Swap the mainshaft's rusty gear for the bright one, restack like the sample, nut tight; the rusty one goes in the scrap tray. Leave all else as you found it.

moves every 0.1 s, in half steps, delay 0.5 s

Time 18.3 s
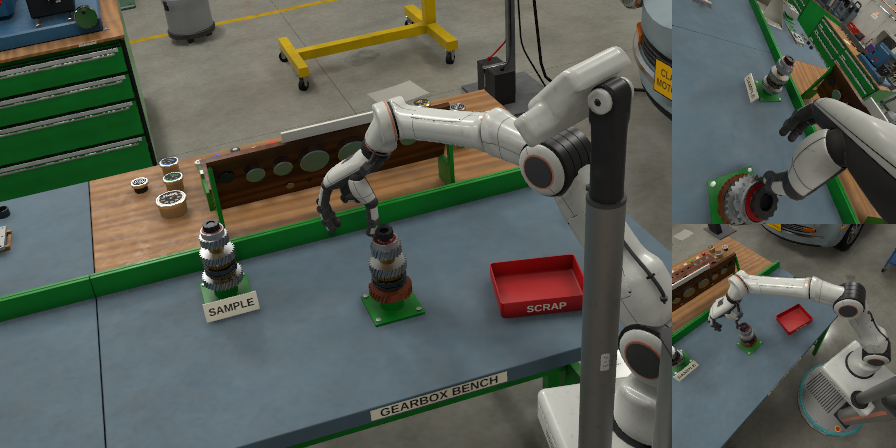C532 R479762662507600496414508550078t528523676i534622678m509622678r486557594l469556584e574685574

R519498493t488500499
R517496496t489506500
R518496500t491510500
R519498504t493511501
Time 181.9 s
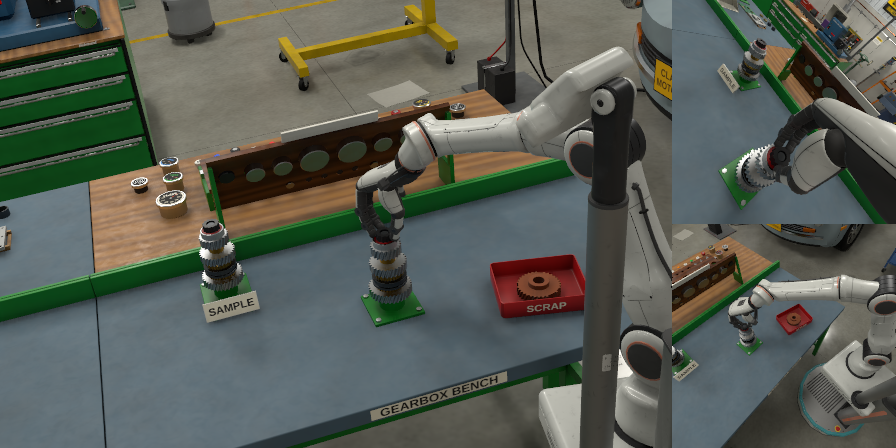C532 R496762653500600500434500575028t515541676i534589677m508591677r485561579l469560572e588671557

R502498500500500500500t506488500i500515501m500512501
Rt505490500i499513501m501510501r500497508l501497507
Rt504496501i499506501r500498505l502496506
R503494497r501496506l501498507
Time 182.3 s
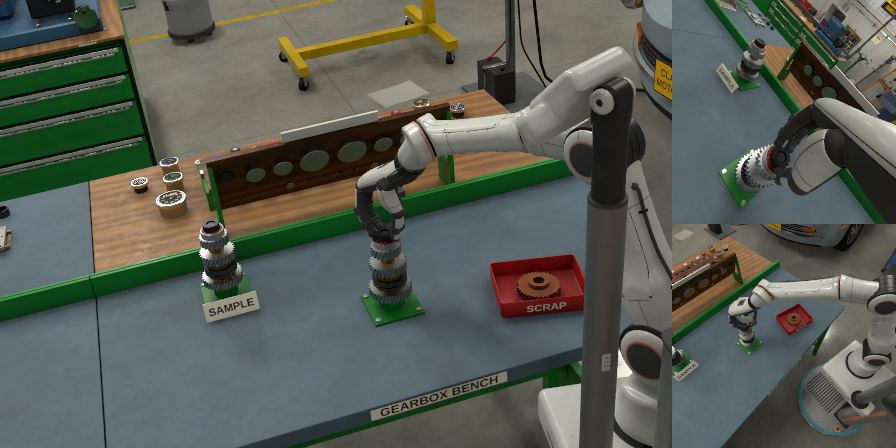C532 R496762653500600500435500576033t513538676i535591677m508593677r485561579l469560572e588671556

R503478497r500499507l501499505
R503458497t501501500l500501504
R505436495r500501504l501500503
R510422489t500498500i500503500m500502500
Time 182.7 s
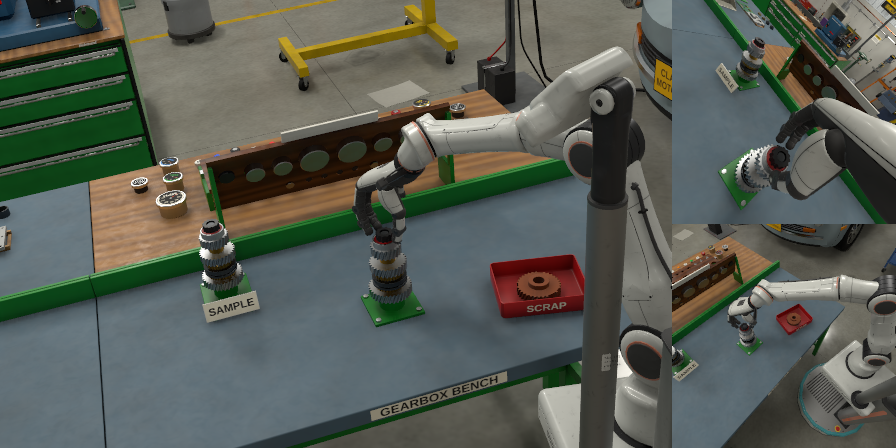C532 R496762653500600499435501576055t519528676i535604677m508604678r486559583l468558575e588671557

R523420476t500492500i500508500m500508500r500500501
R536428460t500487500i500513500m500513500
R548448445500502500500t500485500i500514500m500514500
R558462434
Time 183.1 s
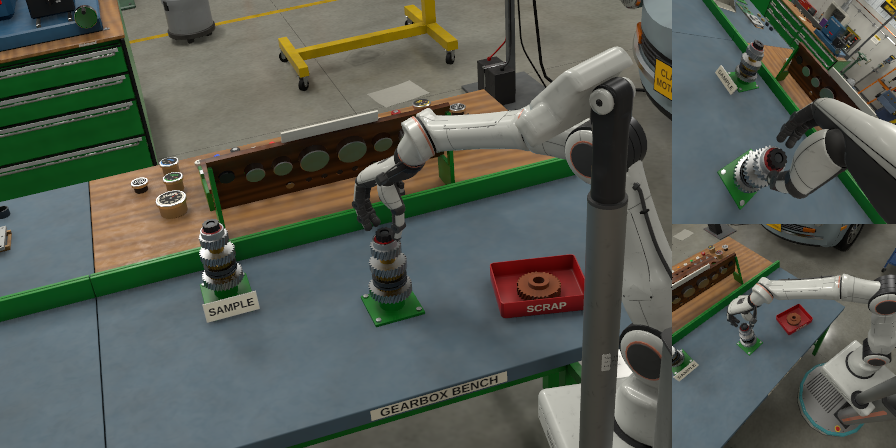C532 R496758653500600499435500576056t521528677i534604678m509605678r486557592l469555583e589671556

R562476427
R562486425
R549496441m500501500
R534500461
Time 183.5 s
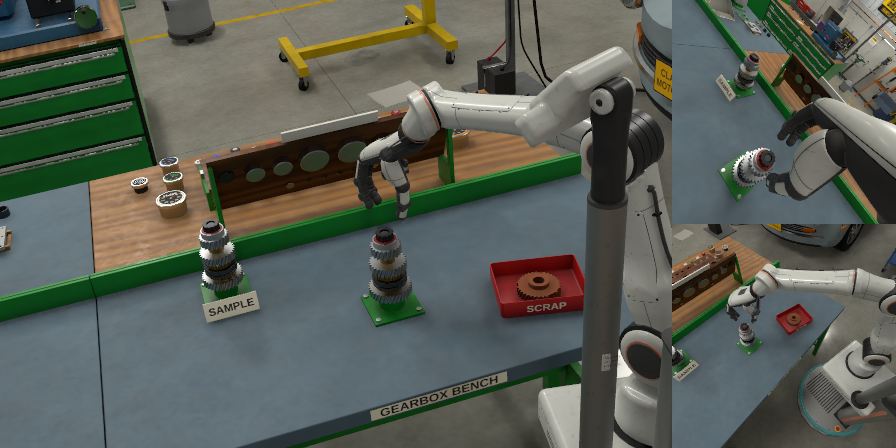C532 R500742648500600500435500576070t521521677i534612678m509613678r486557593l470555585e594668549

R518502479
hold
R502500500
hold
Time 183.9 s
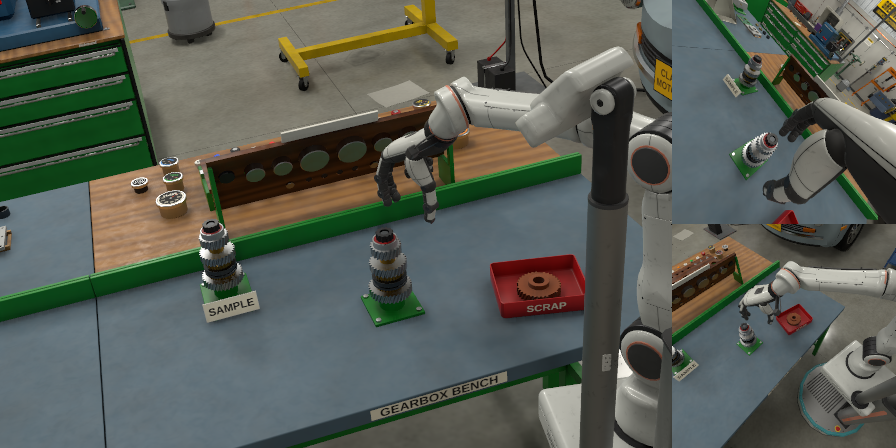C532 R512736634499600501436499577089t521511677i534622678m509621678r486557594l470555585e607665534

hold
R504498499500502500500
hold
hold
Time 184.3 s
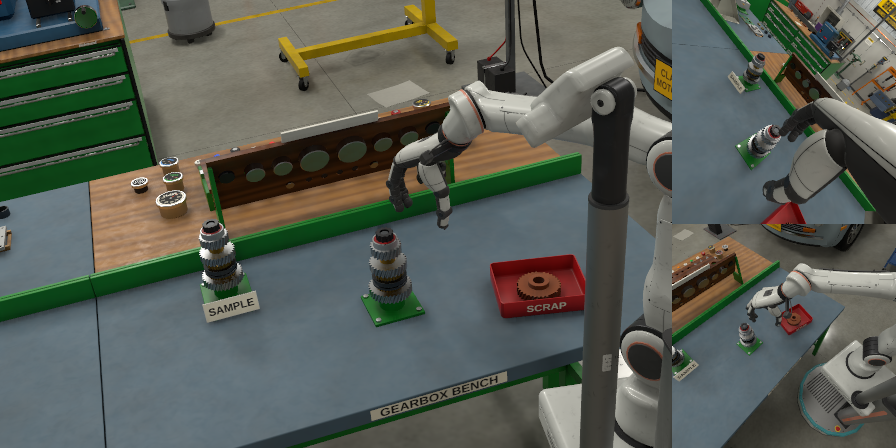C532 R517736628500600500436499576090t521511677i534622678m509622678r486557594l470555585e612665529

R502500500
hold
hold
hold
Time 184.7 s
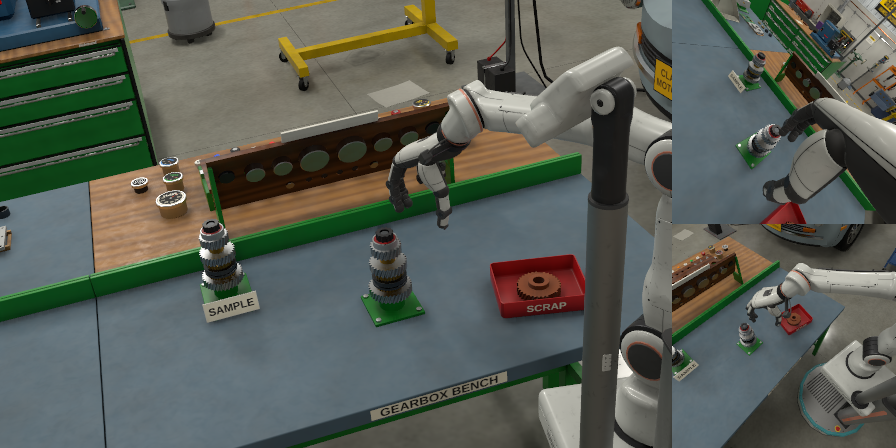C532 R517736628500600500436500577090t521511677i534622678m509622678r486557594l470555585e611665530

hold
hold
hold
hold
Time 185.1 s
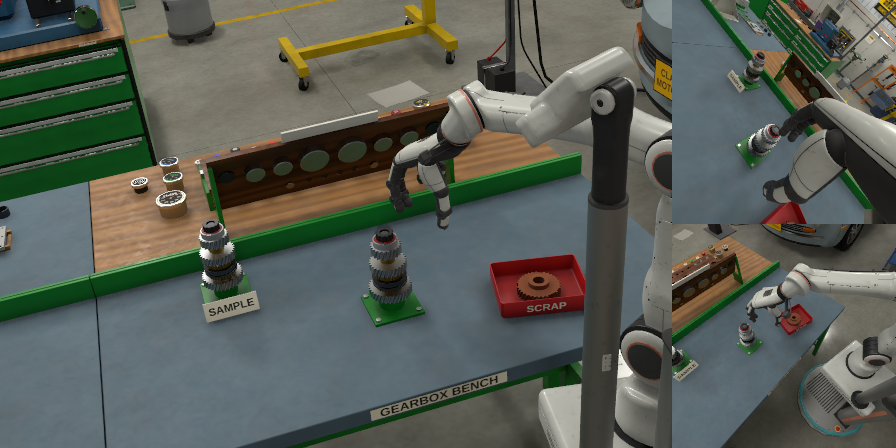C532 R517736628500600500436500577090t521511677i534622678m509622678r486557594l470555585e611665530

hold
hold
hold
hold
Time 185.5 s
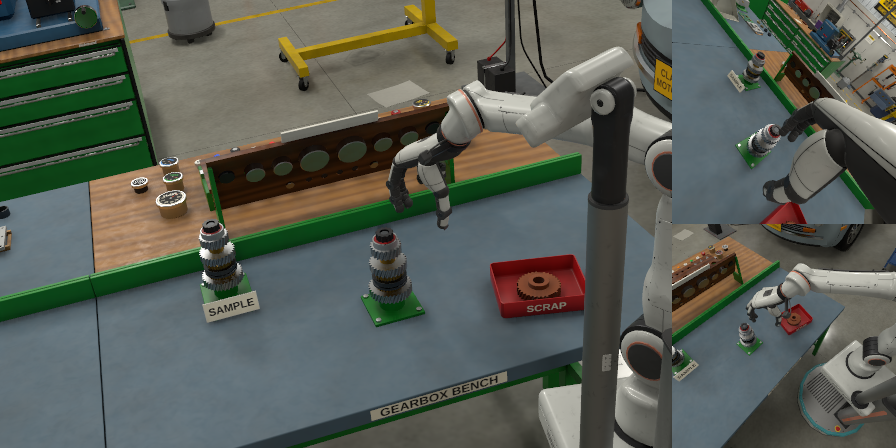C532 R517736628500600500436500577090t521511677i534622678m509622678r486557594l470555585e611665530

done
